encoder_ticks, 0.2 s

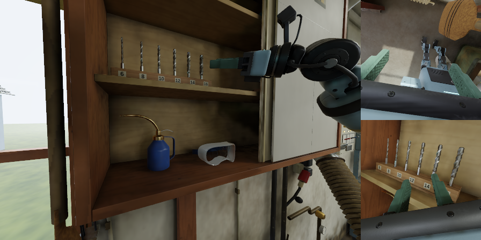R joints 157 67 -83 105 -84 39 3, 407 -268 1636, 81 55 19, 45 -80 40, 38. L joints 169 37 -113 83 -41 115 -134, 351 252 1430, 0 0 -100, 0 -100 0, 110. Torso joints 494. Camera 127 -35 1488, 92 -39 -4, -39 -92 0
3830,2810,1104,3239,1092,2497,2087,38,3967,2474,758,2997,1576,3358,526,110,494

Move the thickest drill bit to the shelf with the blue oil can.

3808,2760,1184,3174,966,2633,2279,38,3969,2474,759,2996,1576,3359,527,110,494
